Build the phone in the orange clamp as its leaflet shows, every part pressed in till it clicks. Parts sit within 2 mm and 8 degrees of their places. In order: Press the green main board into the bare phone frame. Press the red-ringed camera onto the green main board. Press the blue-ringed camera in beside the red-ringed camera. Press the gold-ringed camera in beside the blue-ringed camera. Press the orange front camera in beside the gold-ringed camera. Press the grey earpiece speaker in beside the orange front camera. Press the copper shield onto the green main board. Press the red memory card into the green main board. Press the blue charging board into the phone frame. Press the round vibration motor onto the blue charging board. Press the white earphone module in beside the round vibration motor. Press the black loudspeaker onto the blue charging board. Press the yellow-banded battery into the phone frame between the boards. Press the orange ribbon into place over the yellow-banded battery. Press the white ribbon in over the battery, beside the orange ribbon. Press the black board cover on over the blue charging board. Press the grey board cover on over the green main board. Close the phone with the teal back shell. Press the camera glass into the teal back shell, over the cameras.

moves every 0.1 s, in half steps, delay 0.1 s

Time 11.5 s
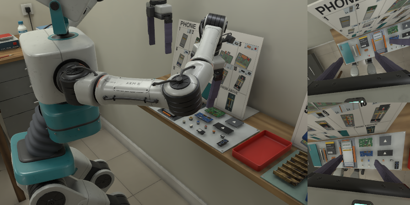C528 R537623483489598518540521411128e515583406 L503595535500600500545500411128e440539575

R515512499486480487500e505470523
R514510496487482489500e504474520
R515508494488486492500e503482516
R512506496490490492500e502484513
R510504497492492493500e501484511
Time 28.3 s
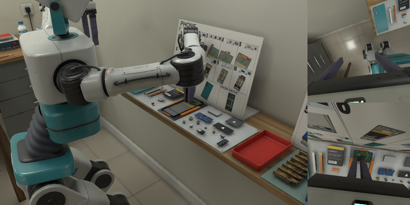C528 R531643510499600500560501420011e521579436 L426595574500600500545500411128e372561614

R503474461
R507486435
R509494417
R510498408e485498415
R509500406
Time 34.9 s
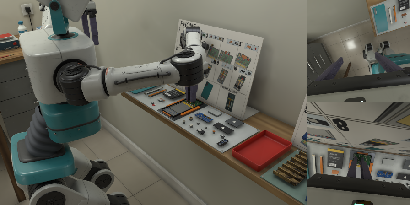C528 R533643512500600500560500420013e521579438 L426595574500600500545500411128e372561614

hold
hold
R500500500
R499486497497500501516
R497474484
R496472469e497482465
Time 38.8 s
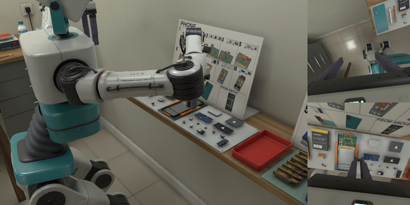C528 R531639491499600500560500420012e519578418 L426595574500600500545500411128e372561614

R510500590
R509502585
R508508568
R507514547
R505518523
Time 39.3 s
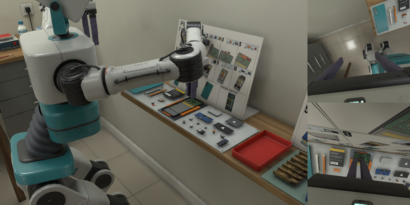C528 R534639514499600499560500420012e521576440 L426595574500600500545500411128e372561614

R502518507
R499512502
R500506500
hold
R500502500
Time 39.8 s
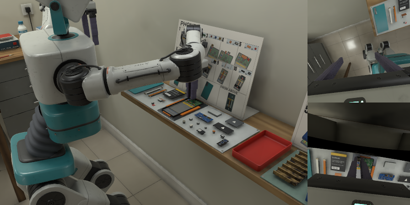C528 R534643517500600500560500420012e521578443 L426595574500600500545500411128e372561614

hold
hold
R500500500500500500505
hold
hold
hold
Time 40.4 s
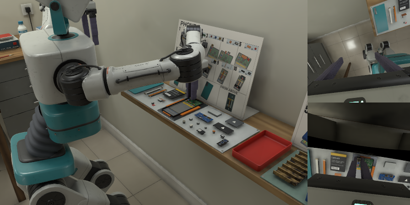C528 R534643517500600500560500420017e521578443 L426595574500600500545500411128e372561614

hold
R500496500
R501492496
R504494487
R510500478
R508506484
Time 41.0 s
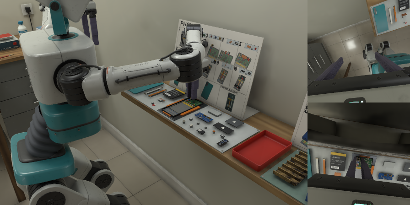C528 R534642516500600500560500420017e521578442 L426595574500600500545500411128e372561614

R502510494
R500514500
R500516500
R501516498500500500500
hold
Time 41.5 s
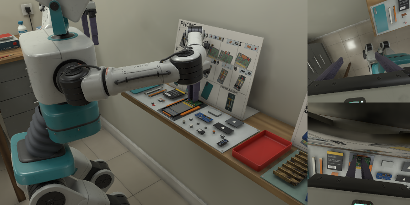C528 R535643513500600500560500420017e521579440 L426595574500600500545500411128e372561614

hold
R500500500
R501486496497500501506
R504476482
R506476464
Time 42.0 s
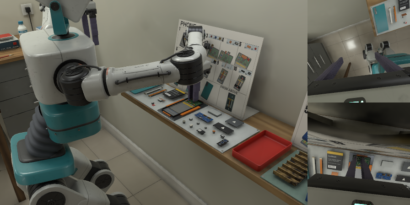C528 R536642513499600500560500420017e521578439 L426595574500600500545500411128e372561614

R510486438
R515494418
R518498411e490496416
R518498411500500500500
R518500411
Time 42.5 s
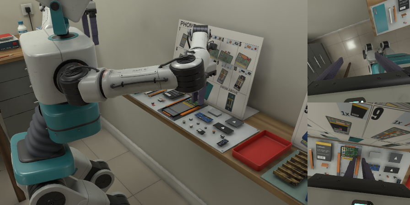C528 R539639496500600500560500420023e520577423 L426595574500600500545500411128e372561614

R518500411
R516500410
R516500410
R518502411
R516502415
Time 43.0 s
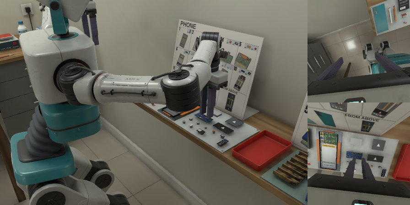C528 R543638471500600501560501420023e513579402 L426595574500600500545500411128e372561614

R512502432
R508504452
R506510477
R506512496
R504508501
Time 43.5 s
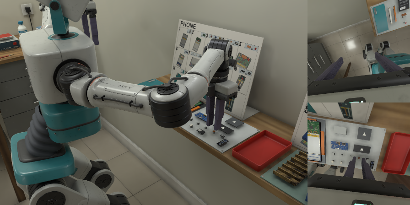C528 R546640455500600501560501420023e507582391 L426595574500600500545500411128e372561614

hold
hold
R502508501500500500495
R502514501
R502516501
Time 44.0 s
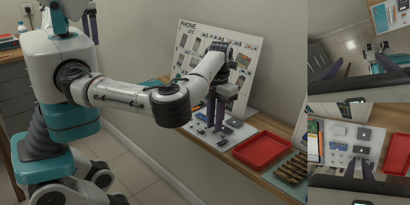C528 R546642455500600500560500420022e507582392 L426595574500600500545500411128e372561614

R500514500
hold
hold
R502500501500500500489
hold
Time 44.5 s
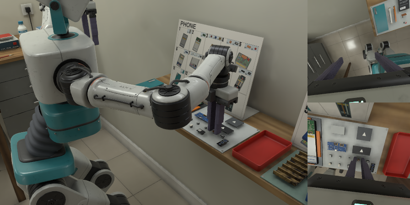C528 R547644456500600500560500420018e507583392 L426595574500600500545500411128e372561614

R500500500
hold
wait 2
R500490500
R499480502
R496476518e506482513
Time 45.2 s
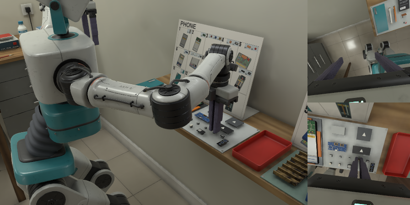C528 R547643456500600500560500420007e507583392 L426595574500600500545500411128e372561614

R493478538e514480526
R491484563
R486494580
R482500589
R484500590
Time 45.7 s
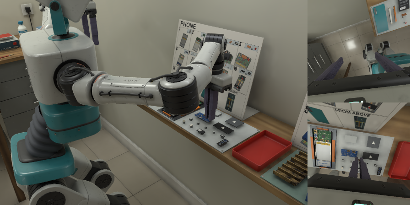C528 R544639471499600500560500420007e512579401 L426595574500600500545500411128e372561614

R486500590
R484500590
R484500590
R485500588
R485502588
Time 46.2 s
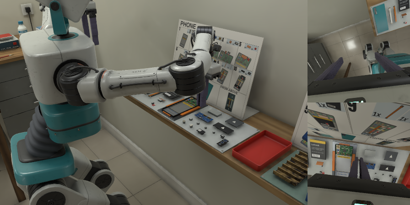C528 R540639495499600500560500420007e519578421 L426595574500600500545500411128e372561614

R486504586e504494575
R487508570e500494561
R492512548
R496514524
R500516506
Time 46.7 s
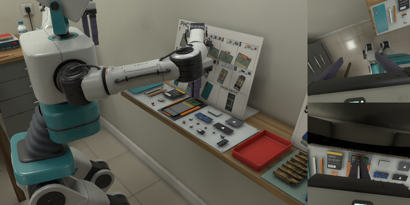C528 R537641513499600500560500420007e521577440 L426595574500600500545500411128e372561614

R500512500
R500508500
R500504500501500498500
hold
hold
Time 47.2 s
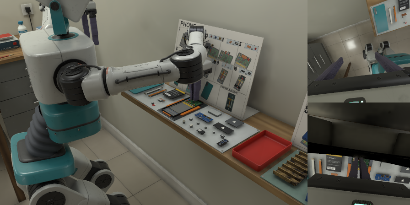C528 R537643514500600500560500420007e521578440 L426595574500600500545500411128e372561614

hold
R500500500500500500505
hold
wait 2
R500498500
R500494500
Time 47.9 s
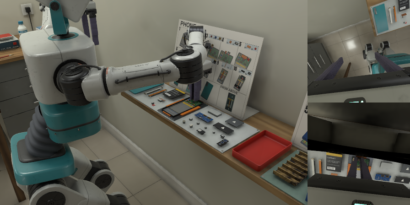C528 R537643514500600500560500420012e521578440 L426595574500600500545500411128e372561614

R501494492
R502498482
R503504480
R501510490
R499514496
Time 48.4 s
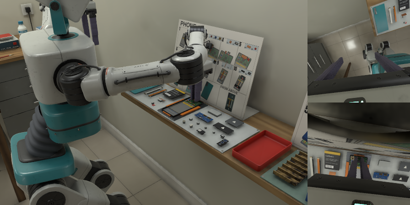C528 R537643511500600500560500420012e521578437 L426595574500600500545500411128e372561614

R500514500
R500516500
hold
hold
R500498500
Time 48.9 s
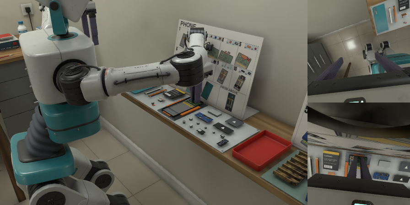C528 R537644510501600501560500420012e521579437 L426595574500600500545500411128e372561614

R501484496497500501518
R504474482
R508474463
R518484434
R525494413
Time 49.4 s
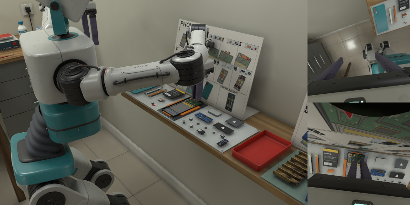C528 R538640506500600500560500420012e521577434 L426595574500600500545500411128e372561614

R526498405
R523500407
R523500407
R526500405e476504427
R526500405e471498429
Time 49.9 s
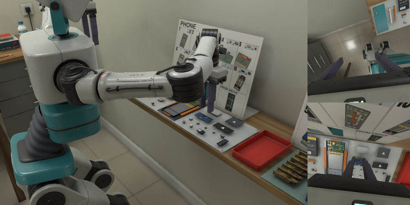C528 R545639482500600500560500420030e517579412 L426595574500600500545500411128e372561614

R526500405
R523500407
R525500409
R519502426
R513506449
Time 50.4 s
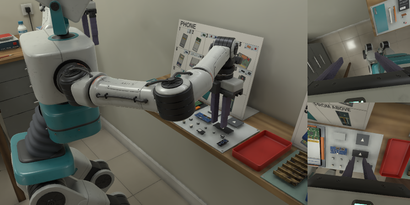C528 R551639456500600500560500420030e509580394 L426595574500600500545500411128e372561614

R510510476
R506512496
R503508503500500500500
R501504503
hold
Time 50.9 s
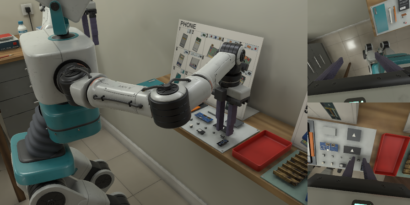C528 R554641449500600500560500420030e507582391 L426595574500600500545500411128e372561614

hold
R500506500500500500496
R500514500
R500516500
R500512500
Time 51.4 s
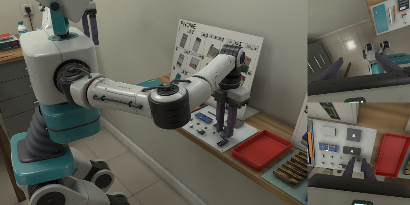C528 R554643449500600500560500420030e507582391 L426595574500600500545500411128e372561614

R500506500
hold
hold
R500500500500500500486
hold
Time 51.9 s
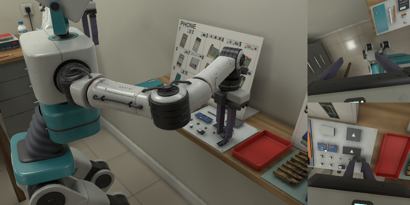C528 R554644449500600500560500420015e507583391 L426595574500600500545500411128e372561614

hold
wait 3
R500490500
R501482503
R498476518
R491478539
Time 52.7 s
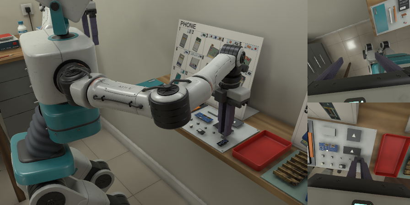C528 R554642450500600500560500420013e507582391 L426595574500600500545500411128e372561614

R486484567
R481492587
R481498595e530484561
R481502595
R481500595
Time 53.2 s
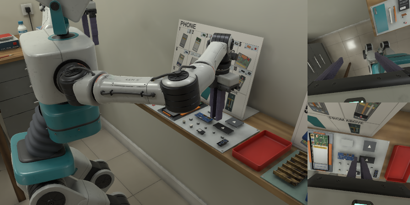C528 R550639471500600500560500420013e514579403 L426595574500600500545500411128e372561614

R480500597
R480500597
R481500595
R481502595
R481504593
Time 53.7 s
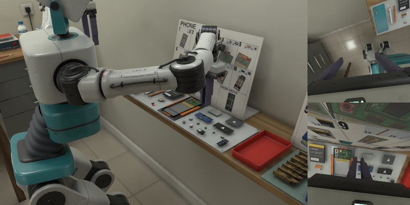C528 R544639497500600500560500420013e520578424 L426595574500600500545500411128e372561614

R486508573
R490512549
R495516526
R499516508
R500512500e499496496
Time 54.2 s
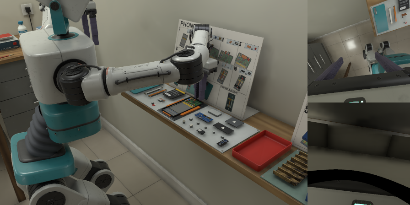C528 R542642512500600500560500420013e521579440 L426595574500600500545500411128e372561614

R501508498e499494496
Re501502498
hold
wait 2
R500500500500500500504
hold
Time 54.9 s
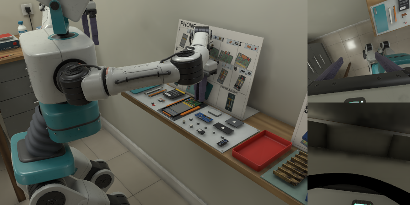C528 R542643511500600500560500420013e521579439 L426595574500600500545500411128e372561614

hold
hold
R493498496
R482496485
R480494485500500500482
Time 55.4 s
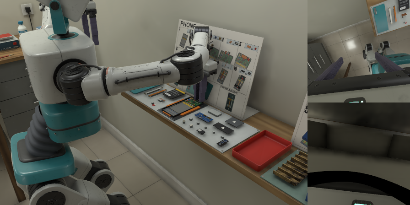C528 R541643511500600500560500420017e521579439 L426595574500600500545500411128e372561614

R490496492
hold
hold
hold
hold
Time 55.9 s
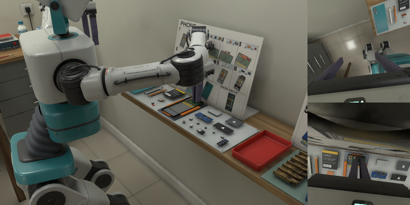C528 R538642509500600500560500420000e521578436 L426595574500600500545500411128e372561614

R500504500
R500510500
R500514500
R500514500
R500516500
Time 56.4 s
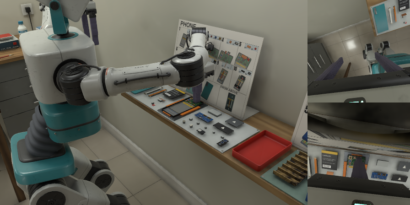C528 R538643509500600500560500420000e521579436 L426595574500600500545500411128e372561614

hold
hold
R501498498
R498484499500500500540
R484474505500500500540
R465472509500500500540
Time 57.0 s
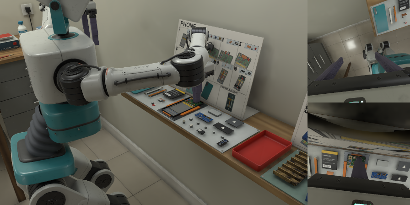C528 R538642509500600500560500420000e521578436 L426595574500600500545500411128e372561614

R444484517500500500540
R425496521500500500538
R418500523
R418498523e497488522
R418498523e495484526
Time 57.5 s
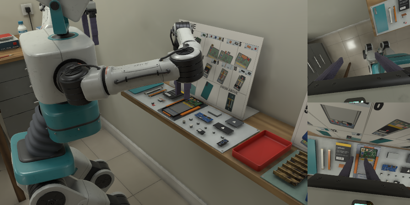C528 R522639514501600500560500420042e521576439 L426595574500600500545500411128e372561614

R421500522
R435500516
R456500512
R480506508
R496512505
